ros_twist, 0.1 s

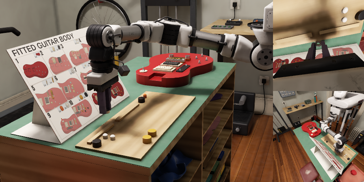R 635 462 938, 1 0 -100, -5 100 0, 20. Base. Camera 70 1304 1335, 45 -83 -32, -89 -46 -5

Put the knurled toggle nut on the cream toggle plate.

twist: {linear: {x: 0.040, y: -0.214, z: 0.062}, angular: {x: -0.06, y: 0.03, z: 0.20}}
gripper: {position: 0.011}
cmd_vel: {linear: {x: 0.000, y: 0.000}, angular: {z: 0.00}}
